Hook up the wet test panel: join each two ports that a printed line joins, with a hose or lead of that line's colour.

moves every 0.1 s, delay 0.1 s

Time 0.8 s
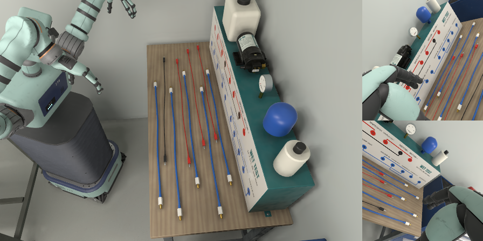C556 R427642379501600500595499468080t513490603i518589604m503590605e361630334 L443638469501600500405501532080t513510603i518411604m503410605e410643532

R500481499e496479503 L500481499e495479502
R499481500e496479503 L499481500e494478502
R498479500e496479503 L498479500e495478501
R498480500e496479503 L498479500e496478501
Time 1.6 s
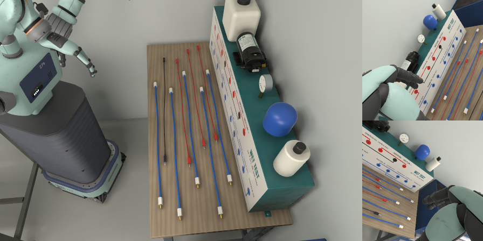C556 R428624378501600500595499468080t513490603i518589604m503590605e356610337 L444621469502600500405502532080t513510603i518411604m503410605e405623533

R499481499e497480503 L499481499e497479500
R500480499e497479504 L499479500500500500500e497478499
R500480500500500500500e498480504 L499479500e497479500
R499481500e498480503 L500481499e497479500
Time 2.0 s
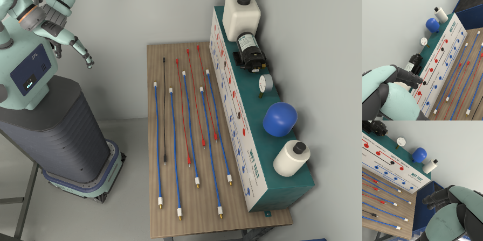C556 R428616378501600500595499468080t513490603i518589604m503590605e354600339 L444612469501600500405501532080t513510603i518411604m503410605e403613533

R499480499e498480503 L500480499500500500500e498479499
R500480499e498480504 L500479499e498479498
R500483499e499481503 L500482499500500500500e498481499
R500487499500500500500e499483501 L500487499e499483501
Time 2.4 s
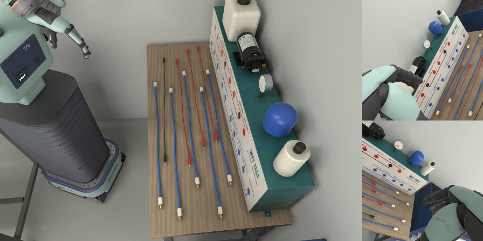C556 R429608378501600500595499468080t513490603i518589604m503590605e353591340 L445604469501600500405501532080t513510603i518411604m503410605e402604533

R500492499e500488500 L500492499500500500500e500489501
R500497499e501496500
R500499499500500500500
L499498499500500500500
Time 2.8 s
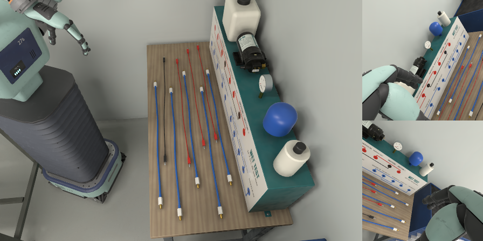C556 R429607378500600500595500468080t513490603i518589604m503590605e353588340 L445603469501600500405501532080t513510603i518411604m503410605e401601534

hold
hold
hold
Li499500500m500508500
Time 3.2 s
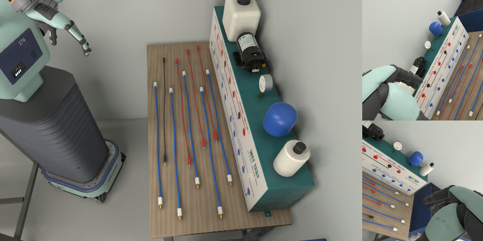C556 R429607378500600500595500468080t513490603i518589604m503590605e353588340 L445603468500600500405500532080t513510603i518411604m503410605e401601533

Li497500500m500529494
Li496500500m501547476
Li496500500m502542464
Lm502524467
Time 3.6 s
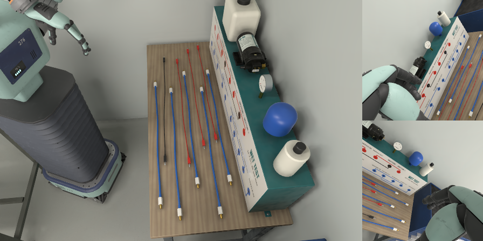C556 R429607378500600500595500468080t513490603i518589604m503590605e353588340 L445603468500600500405501532068t513510603i515411604m503449592e401601533

hold
hold
Lm500501495
hold
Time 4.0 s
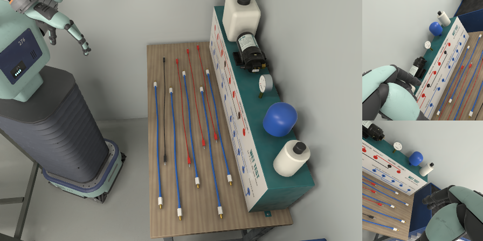C556 R429607378500600500595500468080t513490603i518589604m503590605e353588340 L445603468500600500405501532060t513510603i513412604m505463566e401601533

Ri499500500m500492500
Ri497500500m500471494
Ri496500500m501453476
Ri496500500m502458464 L498498500
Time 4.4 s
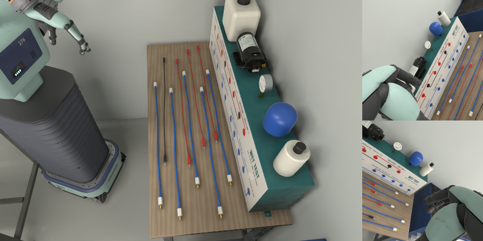C556 R429607378500600500595500468077t513490603i516589604m503571603e353588340 L445603468500600500405501532060t513511603i513412604m505464563e401601533

Rm502476467
hold
hold
Rm500499495
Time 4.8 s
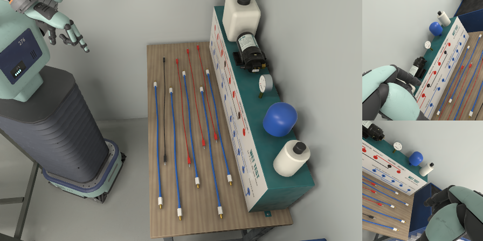C556 R429607378500600500595500468060t513490603i513588604m505537566e353588340 L445603469500600500405501532060t513511603i513412604m505464563e401601533

hold
L501499497501501499500
Rm500500499 L507502493504502497500
L514505487507503494500e515502487
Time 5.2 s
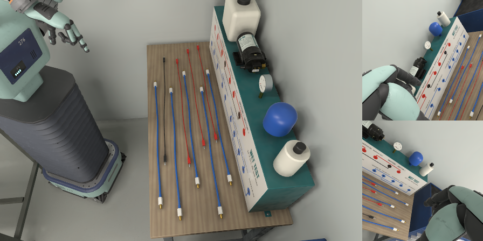C556 R429607378500600500595500468060t513489603i513588604m505536563e353588340 L447603467502600502406502533060t513511603i513412604m505464563e403601532

L520509479509505491500e522506482
L526514473511508489500e526510477
L531519467513510488500e531516472
L533524462513512487500e536525468
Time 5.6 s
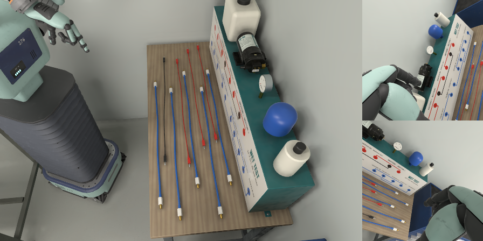C556 R429607378500600500595500468060t513489603i513588604m505536563e353588340 L459610456519597518411509545060t513511603i513412604m505464563e414605522

L534530458511514486500e538536467
L534537457508514486500e537547467
L533542459506513486500e535561466
L532547464504511487500e529572466
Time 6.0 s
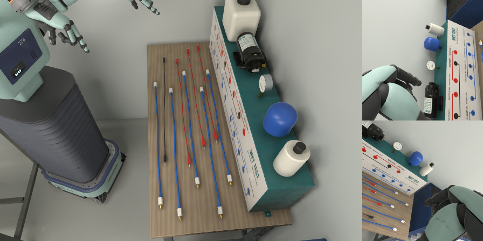C556 R429607378500600500595500468060t513489603i513588604m505536563e353588340 L476626438542587525425518564060t513511603i513412604m505464563e430625507

L530552474501507490500e519581472
L529557487499502492500e508587475
L528562502498497494500e496590479
L525567518499492497500e484589483
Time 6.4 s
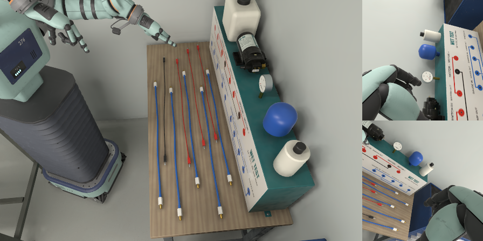C556 R429607378500600500595500468060t513489603i513588604m505536563e353588340 L490651431552582522430526566060t513511603i513412604m505464563e434662495

L520572532501487499500e474583486
L514575542503484502500e467575489
L506575549505483505500e462565491
L498573552507483506500e461554492
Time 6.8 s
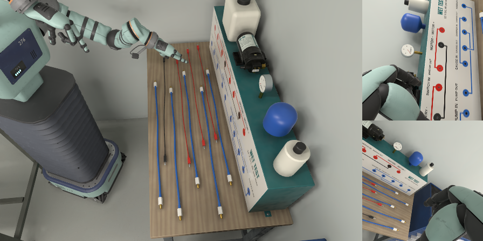C556 R429607378500600500595500468060t513489603i513588604m505536563e353588340 L497685449543583535416521550060t513511603i513412604m505464563e420695491

L491565549508484507500e463542494
L487554543507486507500e468531495
L486540534506490506500e475522496
L489525522505493504500e484513497
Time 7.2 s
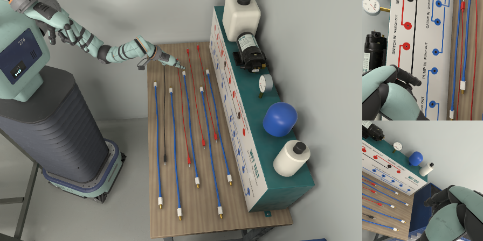C556 R429607378500600500595500468060t513489603i513588604m505536563e353588340 L492710469525583550406508534060t513511603i513412604m505464563e406711489

L494511510503496502500e494505498
Le499500499
hold
L499498500
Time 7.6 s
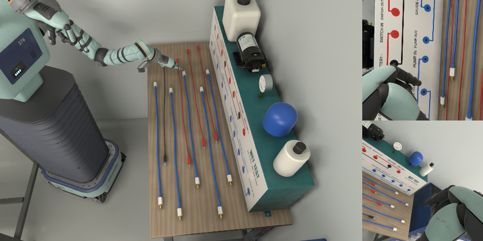C556 R429607378500600500595500468060t513489603i513588604m505536563e353588340 L491713471522582553405505531060t513511603i513412604m505464563e404712488

hold
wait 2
L499497500
L499496500
hold
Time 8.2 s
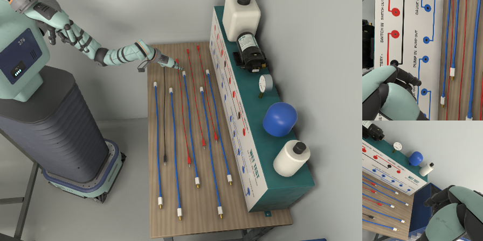C556 R429607378500600500595500468060t513489603i513588604m505536563e353588340 L491713471522582553405505531060t513511603i513412604m505464563e404712488

hold
hold
R499499501501500500500
R501501503502499500500
R504505507505499500500
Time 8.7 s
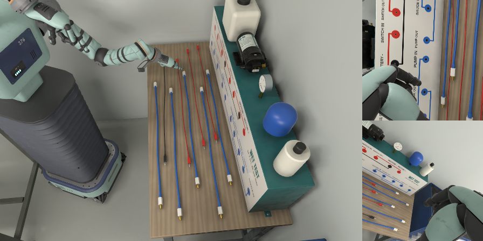C556 R430607378500600501595500469060t513489603i513588604m505536563e353589340 L490712471522582553405505531060t513511603i513412604m505464563e404712488

R509510512509498500500e509507499
R513513519513497500500e513510498
R516517525518497500500e517515496
R518519531523497500500e520519494
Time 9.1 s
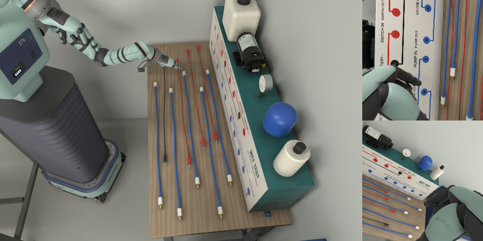C556 R436613387499598521596506473060t513489603i513588604m505536563e359593339 L491712471522582553405505531060t513511603i513412604m505464563e404712488

R519520536529498501500e522524492
R519518540535500503500e523529491
R518514542542502505500e524534490
R518507541549505508500e524540489
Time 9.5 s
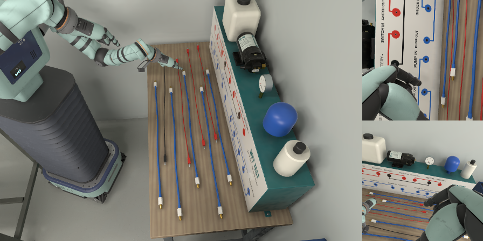C556 R444620403496580560596520480060t513489603i513588604m505536563e366601337 L491713471522582553405505531060t513511603i513412604m505464563e404712488

R519500535555508512500e523545489
R523492523560511517500e522551490
R527486509564514521500e518555490
R531484492566516524500e515558492
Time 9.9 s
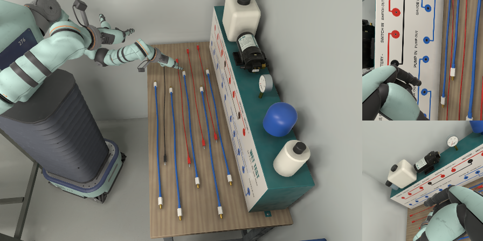C556 R456616418502495600583555501060t513489603i513588604m505536563e377625331 L491713471522582553405505531060t513511603i513412604m505464563e404712488

R533487477567516526500e510557494
R533492465567516526500e507555498 L498498501
R529500458566516525500e506552502
R523509455565514523500e505549506
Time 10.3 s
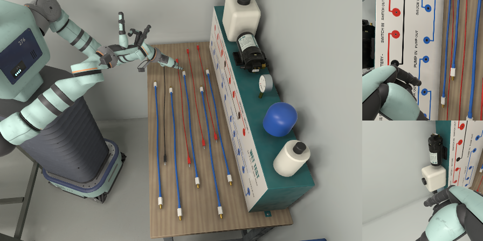C556 R472610402540422548564561546060t513489603i513588604m505536563e381647330 L490713471522582553405505531060t513511603i513412604m505464563e404712488

R517517453564513520500e504546509
R511524453562512517500e503543512
R504534453560512514500e501542513
R497542453559514511500e499540514
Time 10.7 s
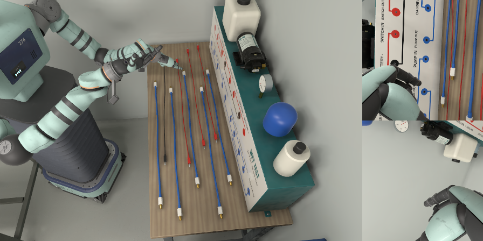C556 R478622378563432462564518575060t513489603i513588604m505536563e381666333 L490713471522582553405505531060t513511603i513412604m505464563e404712488

R492550454557516510500e497537514
R488559456554517509500e495535514
R485567459552519509500e493534513
R481575462549521510500e491531512
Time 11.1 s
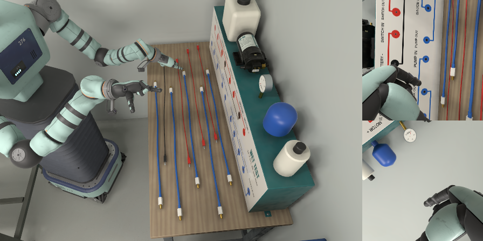C556 R474650357552495415582473551060t513489603i513588604m505536563e378681338 L490713471522582553405505531060t513511603i513412604m505464563e404712488

R477579468546522512500e490529511
R473579474542522513500e489526510
R471576481536522513500e488523509
R470567487530521513500e489519508
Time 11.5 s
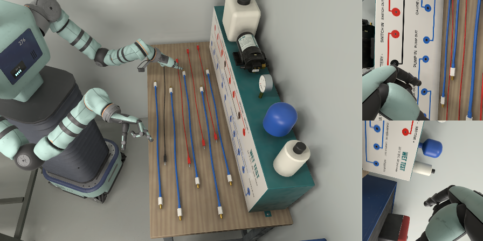C556 R462688345519557420596472502060t513489603i513588604m505536563e373693342 L490713471522582553405505531060t513511603i513412604m505464563e404712488

R472556492525518512500e491516507
R475544495519515510500e493512505
R480531497514512508500e495508504
R486520499510508506500e497505503
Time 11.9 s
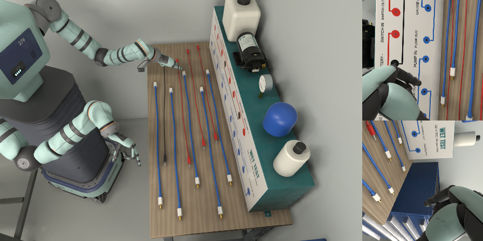C556 R450709343491579440596490474060t513489603i513588604m505536563e369699344 L490713471522582553405505531060t513511603i513412604m505464563e404712488

R491511500505505503500e499503502
R495504500502502501500
hold
hold
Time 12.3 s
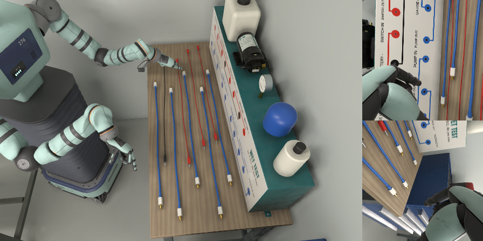C556 R448713343487582444595495469060t513489603i513588604m505536563e368700344 L490713471522582553405505531060t513511603i513412604m505464563e404712488

hold
hold
R499497500
R498496500
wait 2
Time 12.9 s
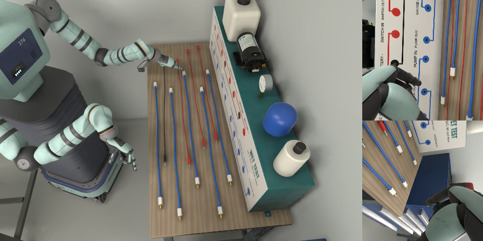C556 R448712343487582444595495469060t513489603i513588604m505536563e368700344 L490713471522582553405505531060t513511603i513412604m505464563e404712488

hold
B504499504
B514498514
B526496526
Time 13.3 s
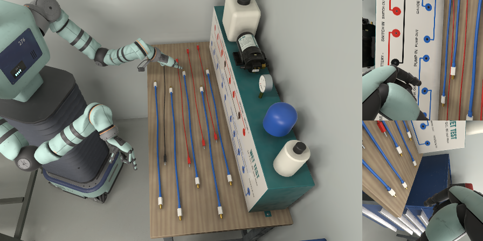C556 R451712344488582444596494471060t513489603i513588604m505536563e372700344 L491712474521582553405506529060t513511603i513412604m505464563e405712488

B537495537
R505502498500500501500 B546494546
B552494553
B556494557
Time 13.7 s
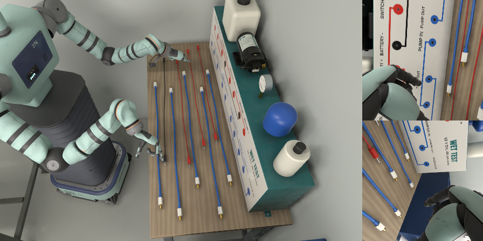C556 R482713353495582443599495485060t513489603i513588604m505536563e403700343 L504713487513582556401505516060t513511603i513412604m505464563e416712490

L498498501 B557494558
B555494555
B550494550
B542494543
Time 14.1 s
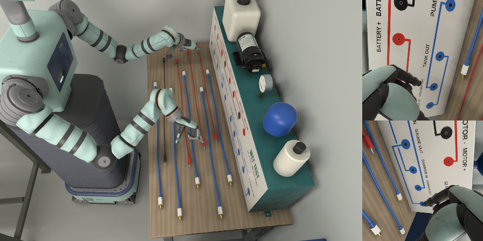C556 R513713369504582443600495500060t513489603i513588604m505536563e432700346 L515713504505582557400505501060t513511603i513412604m505464563e425712494

B533495534
B522497523
B510499510
hold
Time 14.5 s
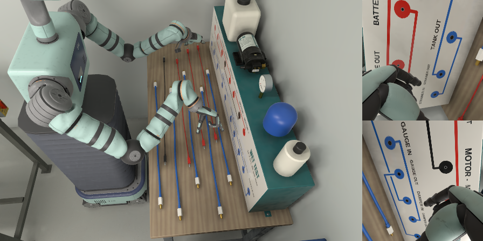C556 R531713381509582443599495509060t513489603i513588604m505536563e456701351 L520713516499582557400505492060t513511603i513412604m505464563e432712497

hold
hold
hold
hold
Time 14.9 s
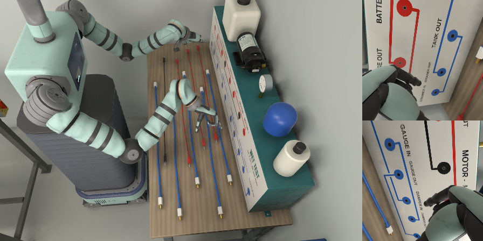C556 R529712381509582443599495509060t513489603i513588604m505536563e456700351 L519712516500582557400505492060t513511603i513412604m505464563e433712497

hold
hold
hold
R498498478t500504501i500496501 L496497485t500496501i500504501e501499500
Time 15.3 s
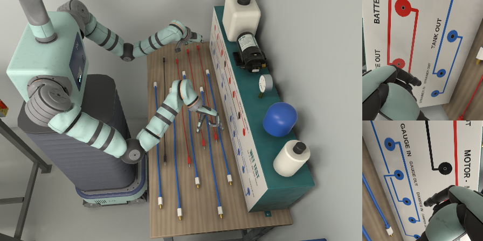C556 R530712381509582443599495509060t513489603i513588604m505536563e456700351 L519713516500582557400505492060t513511603i513412604m505464563e433712497

R499499456t500510501i500490501 L495498471t500490501i500510501e502500495
R500502449t500511501i500488501 L497500466t500488501i500512501e503499494
R502505452t500513500i500491499 L500503469t500487500i500509499e504497498
R506509465t500512500i500492499 L504508478t500488500i500508499e505497499
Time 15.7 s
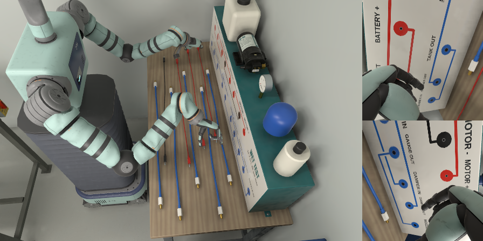C556 R531714360509582443599495509042t513501605i513575606m505536563e451699335 L518713502500582558400505492041t513498605i513425606m505464563e433712496

R511514479t500512500i500490500 L509514486t500488500i500510500e506497498
R517520489t500513500i500488500 L517522493t500487500i500512500e508494500
R522526494t500511500i500488500 L523528497t500489500i500512500e510491502
R525529497t500509500i500495500 L525530499t500491500i500507500e513489502
